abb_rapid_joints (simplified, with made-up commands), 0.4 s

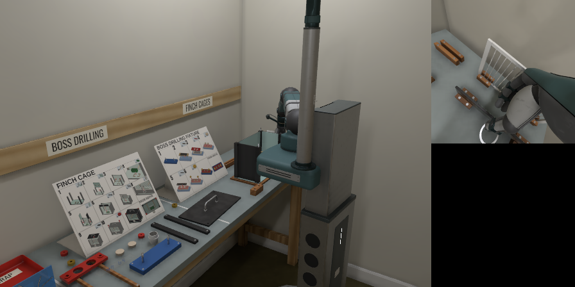R joints 54 76 44 38 29, 515 -573 98, 12 33 -94, 20 -93 -30, 21, tips 15 7 124, 20 42 116, 5 43 114. Torso joints 740. Base. Camera -614 1266 798, 63 -71 -31, -75 -66 -2
MoveAbsJ [53.9,76.2,43.6,38.2,29.0], v10, fine, tool0;
g_MoveTo 20.5;
Set_thumb [14.9,7.2,124.2];
Set_index [20.3,42.0,116.3];
Set_middle [5.0,43.4,114.5];
Set_torso [740.1];
Set_base [0.0,0.0,0.0];

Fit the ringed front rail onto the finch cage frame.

MoveAbsJ [53.5,79.0,40.4,38.8,28.6], v40, fine, tool0;
g_MoveTo 19.9;
Set_thumb [15.1,7.0,124.2];
Set_index [20.4,41.1,115.8];
Set_middle [5.0,42.8,113.7];
